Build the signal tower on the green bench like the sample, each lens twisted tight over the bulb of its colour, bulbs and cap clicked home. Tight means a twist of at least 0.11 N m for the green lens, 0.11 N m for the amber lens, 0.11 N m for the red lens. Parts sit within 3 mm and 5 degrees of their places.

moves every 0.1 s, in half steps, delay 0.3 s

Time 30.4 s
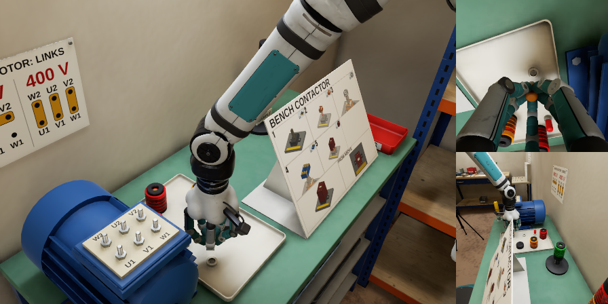C537 R500662397500600500404500527011t500486645i513496645m508511646r492512646l486496646e564519384

R484452601500466500500
R487454602500466500500
R492456604502466499500
R496458604503466501500i459514457m473464454l543512456
R502462606501466502500
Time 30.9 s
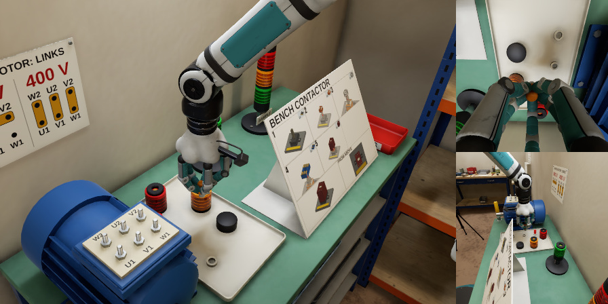C537 R494648423500600499400500495011t500486645i513496645m508511646r492512646l486496646e567520395

R506462606500466500500
R511462606500466500500
R516464603500466500500
R520466601501466502500
R520472592501468502500
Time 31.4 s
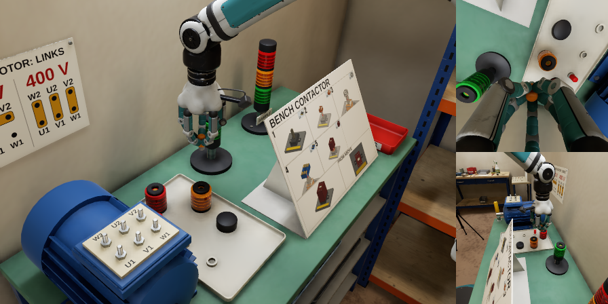C537 R494637452500600499407500464011t500486645i513496645m508511646r492512646l486496646e571525408

R518480580502468499500
R515490559502472499500
R511500537500482500500
R508502516501490502500
R504502505i459515457m472464453r524462455l543511455
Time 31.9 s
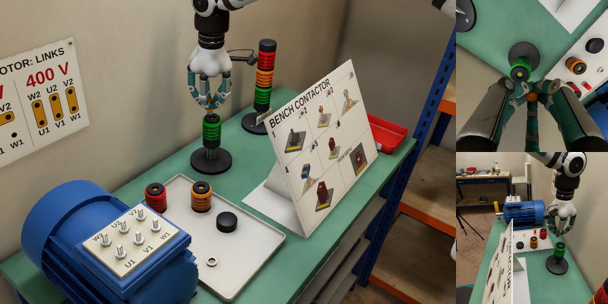C537 R498630477500600499422500437011t500486645i513496645m508511646r492512646l486496646e573533418

hold
hold
hold
hold
hold
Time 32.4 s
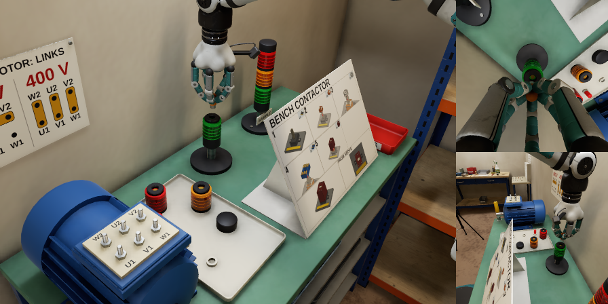C537 R499631480500600500427499432011t500486645i513496645m508511646r492511646l486496646e574534419

hold
R502506499
R501512497
R501520497
R502522499
R504520498
R504514498
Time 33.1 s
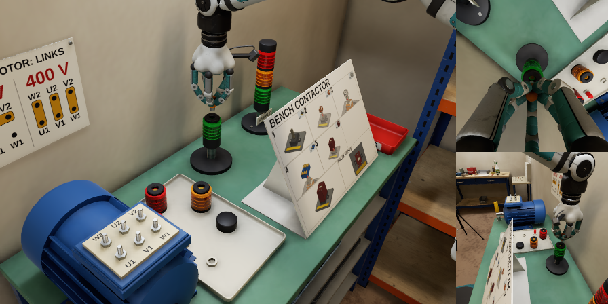C537 R498634480500600500427500432011t500486645i513496645m508511646r492511646l486496646e573536419

R503514501
R503516501
R503520501
R502526499
R504534498
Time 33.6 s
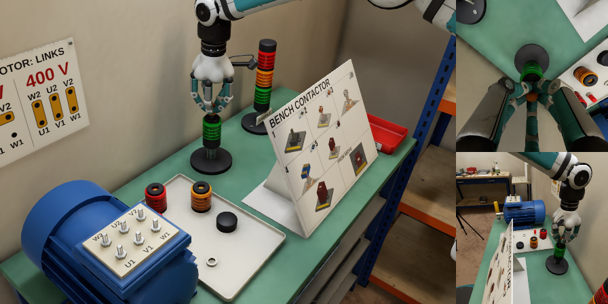C537 R498639479500600500427500432011t500486645i513496645m508511646r492511646l486496646e572538419

R504542498i458513456m473463454r526464455l543514455
R504544500
hold
hold
R503520501
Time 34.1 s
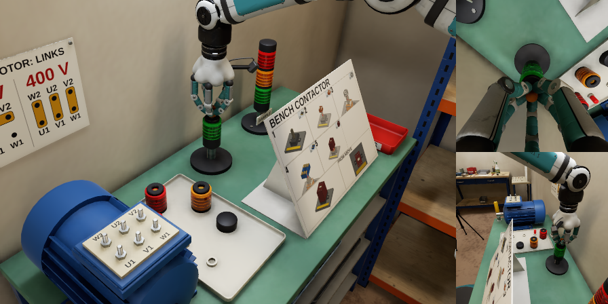C537 R498640479499600500427499432011t500487645i513496645m508511646r492511646l487496646e572540420

R502502499t500526481i466511470m478469468r522469469l536511469
R502498499t500509495i486504492m491488492r509488492l514504492
R503496501t500500499i499500500m499500500r500499500l501500500
Rt500500499i500500499m500501500r499500500l499500500
R504498500t500500499i500500499r500500499
Rt500500499r500500499l500500499
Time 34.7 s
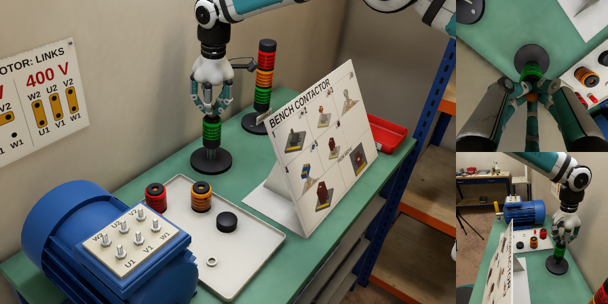C537 R498640479500600500427500432012t500485646i514496646m509511647r492512646l486496646e572539420

Rt500498499i501500499m501501499r499502499l498500499
Rt500494500i506498499m504506499r496506499l494498499
Rt500492501i507498500m505508499r494507500l492497500
Rt500497502i504498501m503505500r497503501l497499501
R502486499t500496501i504498502m503504501r497503501l496499501
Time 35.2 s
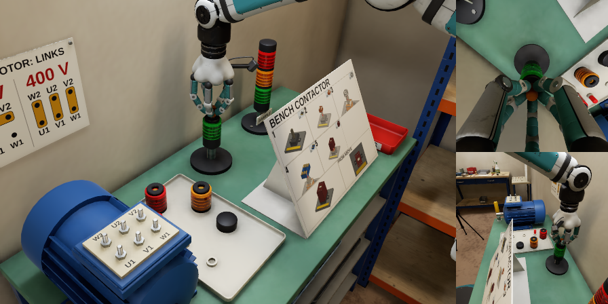C537 R498640479500600500427499432018t500483645i516495646m510513647r491514646l484495646e572539420

R502474499t500494501i506498501m503504501r497504501l495498501
R503464496500498500500t500490500i509497500m505507500r495507500l492497500
R503462492500494500500t500489500i511497500m506509500r493509500l489496500
R502470472500484500500t500489500i512496500m507510500r493509500l489496500
R504486447500476500500t500493500l491497500
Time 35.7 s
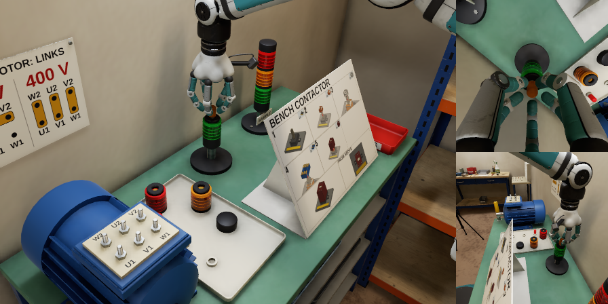C537 R498636479500600500427500432036t500473647i524492646m515521647r485521647l476492647e573536419

R501504422500470500500r497504500
R496524404500466500500
R494548403500466500500
R492562409500466500500
R489566412499466498500
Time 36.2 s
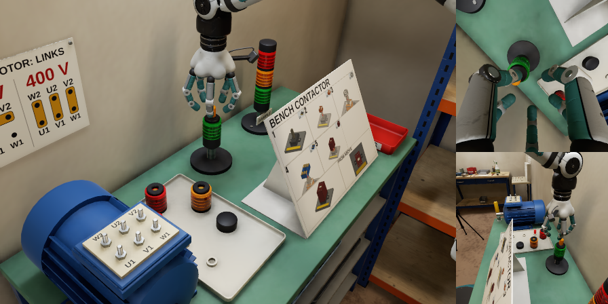C537 R498633466500600500442500419061t500461647i537488646m523531647r478531647l463488647e573525411

R490562414498466501500
R492554424498466501500
R494544436500468500500
R497534457500476500500
R500524478498484501500
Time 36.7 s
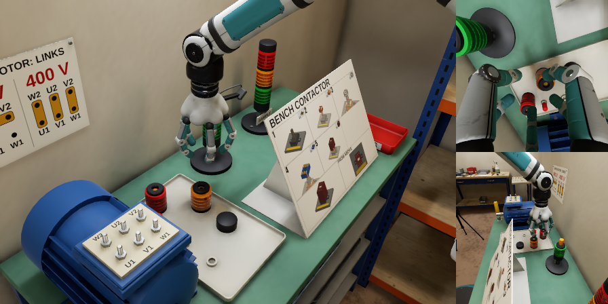C537 R495650442500600500471500404062t500461647i537488646m523532647r477531646l463488647e567526403

R502512490
hold
R503498501500500500500
hold
hold
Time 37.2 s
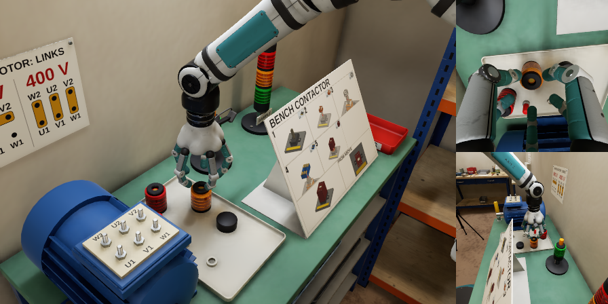C537 R494657433500600499487499401062t500461647i537488646m523532647r477531646l463488647e565528400

R503506501
R502518504
R502530504
R501540502
R503542501
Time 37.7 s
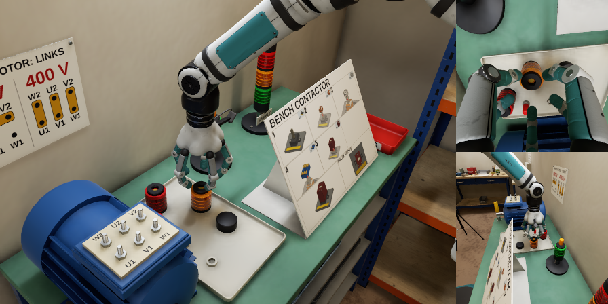C537 R494658433501600499487499401062t500461647i537488646m523532647r477531646l463488647e564530401

R503538501t500501500m500499500r500499500l501500500
R503526501501500502500t500505500i496501500m498496500r502496500l504501500
R502518499m497496500r503496500l505502500
R502508499t500505500i496502500m497496500r503496500
Rt500505500i496502500m497496500r503496500l505502500
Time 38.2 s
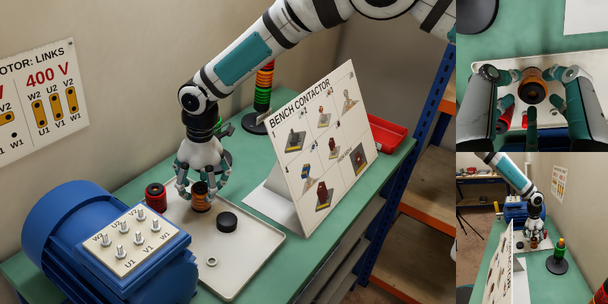C537 R494669434501600499487499401061t500462647i537488646m523531647r477531646l463488647e561537402

Rt500505500i496502500m497496500r503496500l505502500
Rt500505500i496501500m497496500r503496500l505501500
Rt500500499i498500500m500500499r503496500l505501500
Rt500499500i500499500r501500500l505501500
Rt500513495i484505493m490486493r510487493l515505493
